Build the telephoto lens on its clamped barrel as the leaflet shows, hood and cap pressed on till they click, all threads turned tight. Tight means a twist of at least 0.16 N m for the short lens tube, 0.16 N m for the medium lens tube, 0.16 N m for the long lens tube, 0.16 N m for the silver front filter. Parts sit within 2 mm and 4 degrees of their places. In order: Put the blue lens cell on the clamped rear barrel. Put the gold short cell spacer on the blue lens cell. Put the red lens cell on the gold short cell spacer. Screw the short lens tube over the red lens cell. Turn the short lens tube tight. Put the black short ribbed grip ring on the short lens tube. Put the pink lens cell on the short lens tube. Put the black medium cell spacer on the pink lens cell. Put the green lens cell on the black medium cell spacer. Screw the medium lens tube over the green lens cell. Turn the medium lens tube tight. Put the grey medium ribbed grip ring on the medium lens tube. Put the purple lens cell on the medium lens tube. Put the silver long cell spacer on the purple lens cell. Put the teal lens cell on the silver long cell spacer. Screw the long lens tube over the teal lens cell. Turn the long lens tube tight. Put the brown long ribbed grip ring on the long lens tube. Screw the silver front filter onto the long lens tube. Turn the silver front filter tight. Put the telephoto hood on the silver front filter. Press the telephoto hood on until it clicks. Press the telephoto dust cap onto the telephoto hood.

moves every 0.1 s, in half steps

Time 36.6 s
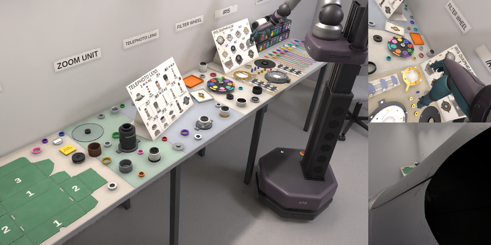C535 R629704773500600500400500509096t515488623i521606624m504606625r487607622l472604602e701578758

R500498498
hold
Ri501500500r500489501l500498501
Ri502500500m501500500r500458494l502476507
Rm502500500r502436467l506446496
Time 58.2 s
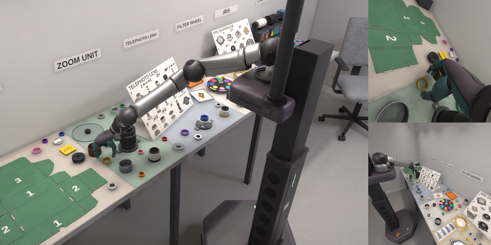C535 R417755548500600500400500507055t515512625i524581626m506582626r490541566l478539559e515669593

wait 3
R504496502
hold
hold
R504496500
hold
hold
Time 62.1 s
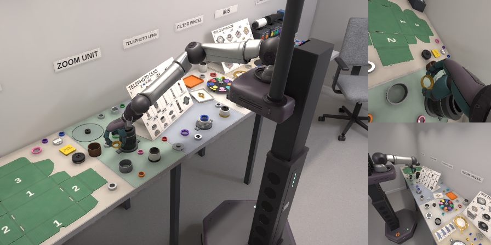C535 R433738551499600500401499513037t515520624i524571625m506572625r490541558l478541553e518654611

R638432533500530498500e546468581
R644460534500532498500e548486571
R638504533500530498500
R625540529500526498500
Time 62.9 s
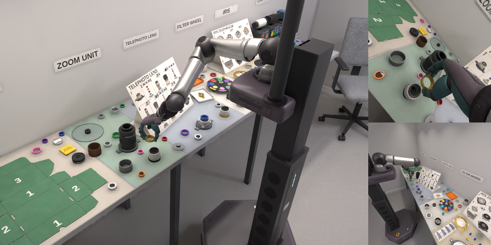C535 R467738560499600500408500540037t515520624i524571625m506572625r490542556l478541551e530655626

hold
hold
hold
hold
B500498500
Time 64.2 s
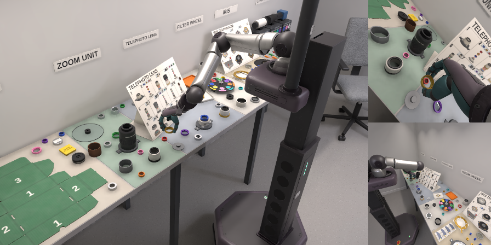C535 R491740582500600500409500541037t515520624i524571625m506572625r490542556l478541551e552656649

B499433500
B499432500
B499433500
B499436500
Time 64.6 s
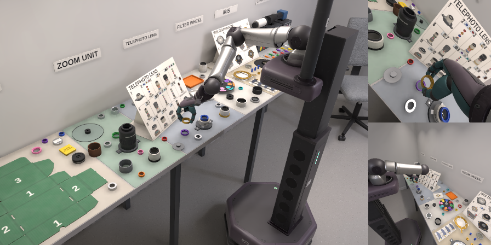C535 R511740603500600500409500541037t515520624i524571625m506572625r490542556l478541551e573656669

B499440500
B499446500
B499454500
B499463500
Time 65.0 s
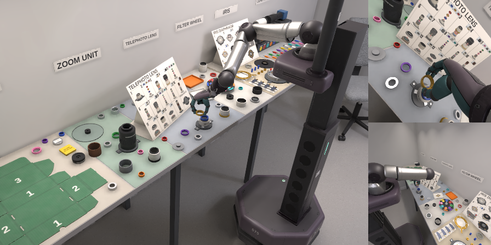C535 R528740620500600500409500541037t515520624i524571625m506572625r490542556l478541551e589656686

B499473500
B500483500
hold
hold
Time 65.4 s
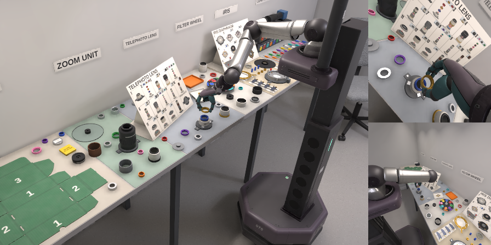C535 R534739626500600500409500541037t515520624i524571625m506572625r490542556l478541551e595656692

hold
hold
hold
hold
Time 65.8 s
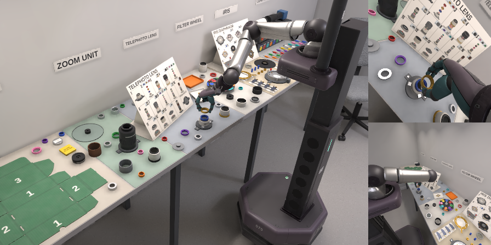C535 R533740625500600500409500541037t515520624i524571625m506572625r490542556l478541551e595656692

R504512502
R504524504
R506524504
R504516502
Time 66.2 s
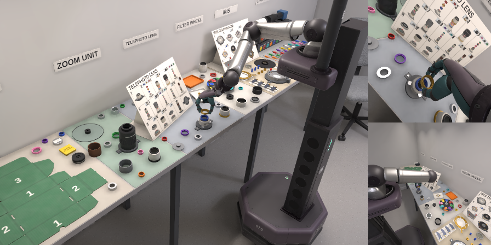C535 R534743626500600500409500541037t515520624i524571625m506572625r490542556l478541551e595658691

hold
hold
hold
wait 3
R502500498
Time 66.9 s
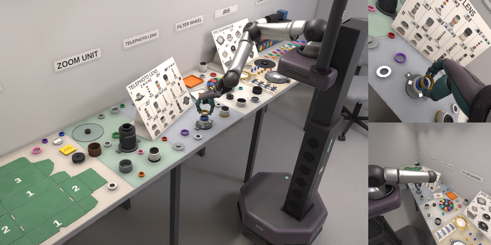C535 R534744626500600500409500541037t515520624i524571625m506572625r490542556l478541551e595658691

hold
hold
hold
R502510500502500500500
R502520500
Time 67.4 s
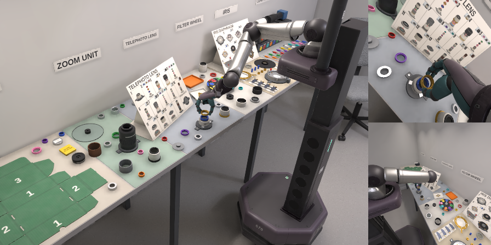C535 R534744626500600500409500541037t515520624i524571625m506572625r490542556l478541551e595658691

R502526500t502515497i498492498r499501499
R502524500
R502518500e502516494
R502514500
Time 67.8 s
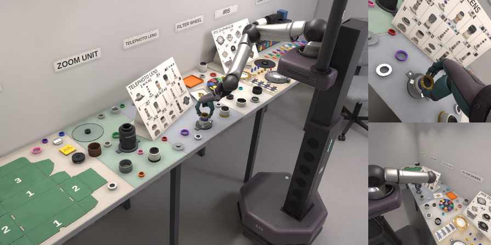C535 R533748626500600501409500541037t516520624i524571625m506572625r489543556l478541551e594660690

hold
hold
hold
R502502498500502500500t500508499i500496500m500496499
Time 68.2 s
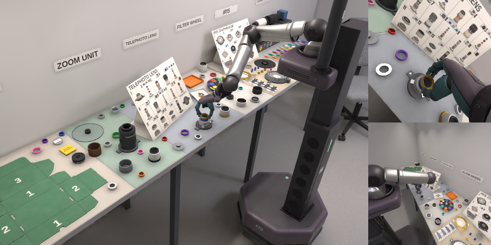C535 R533749626500600501409500541037t516520624i523571625m506572625r489543556l478541551e595661690

R502500498t499500500i500499500m500499500
R504496498t500498500i500502500m500502500
R504490500500502500500t500496500i500504500m500504500
R504476502500500500500t500492500i500509500m500510500r500499502l500499501
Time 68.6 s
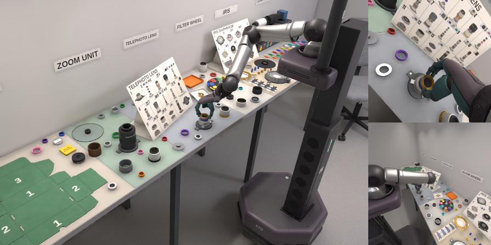C535 R533749626500600501409500542041t516517624i524574625m506574626r489543556l478541551e595661689

R505462512i500509500r501497503l501498505
R511458551500510500500t500496500i500506500m500505500r500498506l500499504e526476537
R517464593500520500500r500499504l501498504e549478557
R523480631500530500500t500501500l501499505e568480570
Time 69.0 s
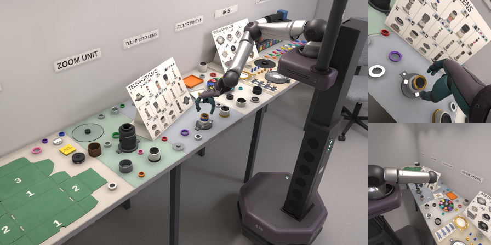C535 R534744632500600501411500546056t516511624i524582625m506582626r490540561l478540555e598658694

R528494652500536500500r500500502e578482570
R529506660500538500500r500500502l500501503e583484567
R529508662500538500500r500500502l500500501e585488561
R531510662500538500500r500500502l500500501e583490553
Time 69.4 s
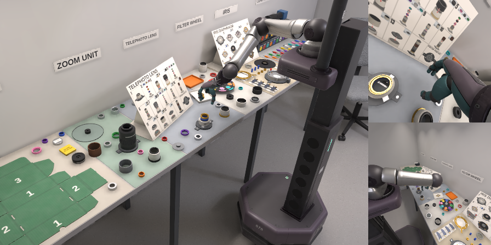C535 R538744657500600501422500563055t516512624i524582625m506582626r490540563l478539559e611655706

R531510662500538500500t499500500r500500502e582490546
R531510662500540500500r500500502e576486540
R529510662500540500500e572490534
R529510662500540500500r500500501e567492528
